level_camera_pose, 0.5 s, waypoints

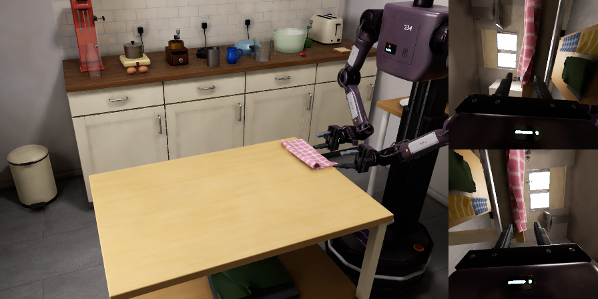R 415 779 1551, -87 -7 -49, 7 -100 3, 45. L 482 780 1384, -96 -8 -25, -7 100 -3, 46. Base. Camera 1597, 0 47 88, 100 0 0
R604695638413493451507400503045 L620695596404492475493600497046 B500500500

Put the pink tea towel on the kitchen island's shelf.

R591695634411503454497400499045 L610695589404503471503600501046
